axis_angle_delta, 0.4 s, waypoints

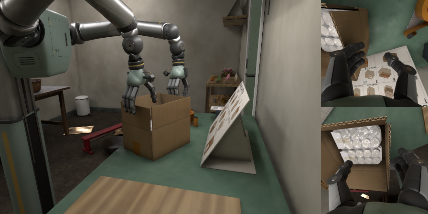R 495 -185 218, 10 9 -99, -75 -65 -13, 110, tips 0 -65 145, 23 62 147, 0 63 147, -23 63 147. L 677 -1 206, 3 -15 -99, 76 65 -8, 48, tips 0 34 145, 23 -32 147, 0 -32 147, -23 -32 146. Base. Camera 520 -1016 427, 5 96 -26, 100 -6 -3

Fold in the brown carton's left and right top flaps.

right position: 2.1 2.0 -1.2; rotation: 0.42 -0.90 -0.05 0.3; gripper: 11.0; thumb: 0.0 0.0 0.0; index: 0.0 0.0 0.0; middle: 0.0 0.0 0.0; ring: 0.0 0.0 0.0
left position: -3.9 -3.2 -3.1; rotation: -0.71 0.70 -0.07 5.1; gripper: 4.8; thumb: 0.0 0.0 0.0; index: 0.0 0.0 0.0; middle: 0.0 0.0 0.0; ring: 0.0 0.0 0.0
base: 0.0 0.0 0.0
